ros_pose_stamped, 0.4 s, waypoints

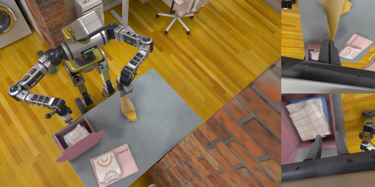R 418 -333 172, 15 -2 -99, -98 -10 -14, 30. L 484 30 292, 9 -20 -98, 100 4 8, 2. Base. Camera 968 -278 1546, -31 29 -90, 55 83 8
right_pose: {position: {x: 0.4175, y: -0.3330, z: 0.1719}, orientation: {x: -0.738, y: 0.671, z: -0.061, w: 0.042}}
right_gripper: {position: 0.0302}
left_pose: {position: {x: 0.4837, y: 0.0298, z: 0.2922}, orientation: {x: 0.692, y: 0.714, z: -0.041, w: 0.101}}
left_gripper: {position: 0.0017}
base: {forward: 0.0000, left: 0.0000, turn_left: 0.000}

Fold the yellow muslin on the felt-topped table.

right_pose: {position: {x: 0.4099, y: -0.3472, z: 0.1721}, orientation: {x: -0.727, y: 0.682, z: -0.062, w: 0.042}}
left_pose: {position: {x: 0.4878, y: 0.0136, z: 0.2922}, orientation: {x: 0.702, y: 0.704, z: -0.042, w: 0.099}}
left_gripper: {position: 0.0000}
base: {forward: -0.0031, left: 0.0001, turn_left: 0.024}
